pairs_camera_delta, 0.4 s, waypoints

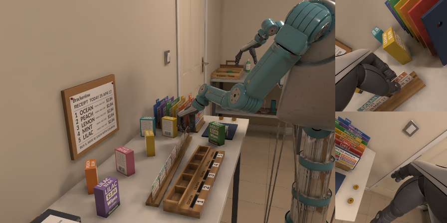R 431 -255 1513, 3 95 30, -76 -18 63, 96, tips 15 -12 123, 21 106 124, 4 106 125. L 89 91 1336, 3 95 31, 96 6 -27, 0, tips 15 -38 125, 21 -52 126, 4 -53 126. Base. Camera 1406, -3 -95 -30

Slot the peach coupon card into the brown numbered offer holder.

R: position x=+0 y=+0 z=+0 rotation rx=+0.0 ry=+0.0 rz=+0.0 | L: position x=+0 y=-8 z=-3 rotation rx=-0.1 ry=+0.2 rz=-0.5 grip=+1 thumb thumb_x=+0 thumb_y=-8 thumb_z=-3 index index_x=-1 index_y=+7 index_z=-3 middle middle_x=+0 middle_y=+2 middle_z=-2 | base forward=+0 left=+0 turn_left=+0.0
